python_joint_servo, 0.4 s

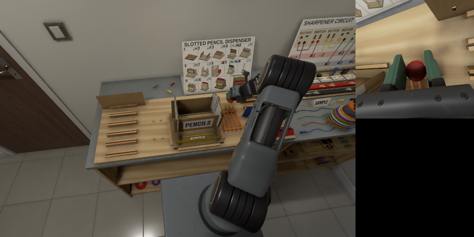R joints 32 47 93 54 35 -71, 570 -218 96, 48 25 -84, -2 -96 -30, 32. Torso joints 586. Base. Head -8 55. Camera 11 156 753, 57 -8 -82, -14 -99 0
arm.servo_j([0.563, 0.817, 1.623, 0.943, 0.614, -1.233])
arm.gripper.move(0.032)
torso.move(0.586)
base.move(0.000, 0.000, 0.000)
head.move(-0.141, 0.959)

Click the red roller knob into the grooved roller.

arm.servo_j([0.615, 0.779, 1.637, 0.882, 0.900, -0.823])
arm.gripper.move(0.000)
head.move(-0.142, 0.959)
